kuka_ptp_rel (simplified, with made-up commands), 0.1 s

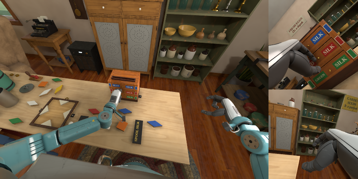R joints -14 25 14 125 35 -40 30, 452 -309 202, 51 43 -74, 85 -35 38, 41, tips 15 8 124, 15 85 125, 6 43 74. L joints 20 34 -57 98 -58 -50 98, 521 167 105, 71 -2 -71, -71 1 -71, 9, tips 15 -29 124, 15 -63 126, 6 -43 74. Torso joints 379. Base. Camera 121 12 651, 64 10 -76, 15 -99 0

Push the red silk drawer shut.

R: GRIP(41.5)
L: PTP_REL {A1 0.04, A2 -0.03, A3 0.01, A4 -0.09, A5 0.00, A6 0.05, A7 0.03}
L: GRIP(9.3)
